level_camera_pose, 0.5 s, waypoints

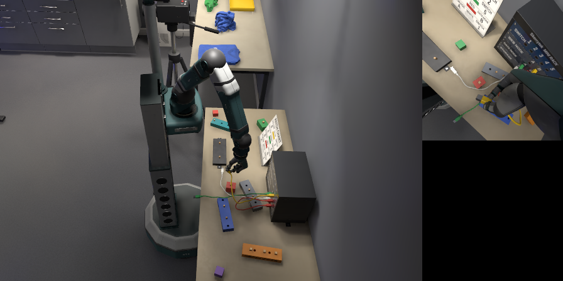R 114 1213 949, -62 79 -1, 78 62 5, 1, tips 15 35 124, 16 57 125, 7 44 63. Base. Camera 1423, 1 73 69, 100 -2 0
R529803487438579499578562505001t500500500i500500500m500500500 B500500500

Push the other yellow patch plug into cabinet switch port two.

R536796491458589518577546455000t506530486i506471484m500501500
